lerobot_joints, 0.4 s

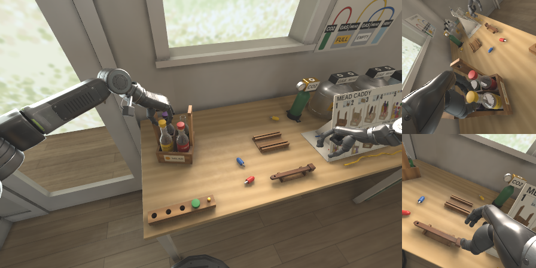R joints 55 83 -71 74 128 -48 -32, 434 -519 149, -6 33 -94, 99 17 0, 36, tips 15 21 124, 24 72 125, 6 72 125, -10 40 66, -21 39 60. L joints 81 33 -80 77 96 -58 -39, 568 97 221, 14 5 -99, -26 97 1, 23, tips 15 -28 124, 24 -66 126, 6 -65 125, -10 -43 56, -22 -42 50. Torso joints 382. Base. Head -5 46. Camera 73 -9 655, 69 -6 -72, -9 -100 0
{"right_j1.pos": 54.5, "right_j2.pos": 83.3, "right_j3.pos": -70.8, "right_j4.pos": 74.5, "right_j5.pos": 128.5, "right_j6.pos": -47.5, "right_j7.pos": -32.5, "right_grip.pos": 37, "right_thumb_x.pos": 14.9, "right_thumb_y.pos": 21.1, "right_thumb_z.pos": 124.2, "right_index_x.pos": 24.2, "right_index_y.pos": 71.7, "right_index_z.pos": 125.3, "right_middle_x.pos": 6.4, "right_middle_y.pos": 72.3, "right_middle_z.pos": 125.4, "right_ring_x.pos": -9.8, "right_ring_y.pos": 39.9, "right_ring_z.pos": 66.4, "right_little_x.pos": -21.2, "right_little_y.pos": 39.1, "right_little_z.pos": 59.5, "left_j1.pos": 81.4, "left_j2.pos": 33.2, "left_j3.pos": -80.3, "left_j4.pos": 77.1, "left_j5.pos": 96.5, "left_j6.pos": -58.4, "left_j7.pos": -38.7, "left_grip.pos": 24, "left_thumb_x.pos": 14.8, "left_thumb_y.pos": -27.7, "left_thumb_z.pos": 124.2, "left_index_x.pos": 23.7, "left_index_y.pos": -66.1, "left_index_z.pos": 125.5, "left_middle_x.pos": 5.9, "left_middle_y.pos": -64.5, "left_middle_z.pos": 125.0, "left_ring_x.pos": -10.3, "left_ring_y.pos": -42.7, "left_ring_z.pos": 55.6, "left_little_x.pos": -21.9, "left_little_y.pos": -41.9, "left_little_z.pos": 50.4, "t1.pos": 382.1, "forward.pos": 0.0, "left.pos": 0.0, "turn_left.pos": 0.0, "pan.pos": -5.1, "tilt.pos": 45.9}

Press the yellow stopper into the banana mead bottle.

{"right_j1.pos": 54.5, "right_j2.pos": 83.2, "right_j3.pos": -70.8, "right_j4.pos": 74.5, "right_j5.pos": 128.5, "right_j6.pos": -47.5, "right_j7.pos": -32.5, "right_grip.pos": 38, "right_thumb_x.pos": 15.2, "right_thumb_y.pos": 20.9, "right_thumb_z.pos": 124.2, "right_index_x.pos": 24.2, "right_index_y.pos": 71.7, "right_index_z.pos": 125.3, "right_middle_x.pos": 6.5, "right_middle_y.pos": 72.3, "right_middle_z.pos": 125.4, "right_ring_x.pos": -9.8, "right_ring_y.pos": 39.9, "right_ring_z.pos": 66.4, "right_little_x.pos": -20.8, "right_little_y.pos": 39.3, "right_little_z.pos": 58.8, "left_j1.pos": 80.4, "left_j2.pos": 33.2, "left_j3.pos": -80.4, "left_j4.pos": 77.0, "left_j5.pos": 96.0, "left_j6.pos": -57.7, "left_j7.pos": -39.1, "left_grip.pos": 7, "left_thumb_x.pos": 16.8, "left_thumb_y.pos": -42.6, "left_thumb_z.pos": 120.2, "left_index_x.pos": 22.6, "left_index_y.pos": -58.7, "left_index_z.pos": 123.5, "left_middle_x.pos": 5.9, "left_middle_y.pos": -57.5, "left_middle_z.pos": 122.1, "left_ring_x.pos": -10.5, "left_ring_y.pos": -42.4, "left_ring_z.pos": 55.8, "left_little_x.pos": -21.5, "left_little_y.pos": -41.9, "left_little_z.pos": 50.4, "t1.pos": 382.1, "forward.pos": 0.0, "left.pos": -0.1, "turn_left.pos": 0.0, "pan.pos": -5.1, "tilt.pos": 45.9}
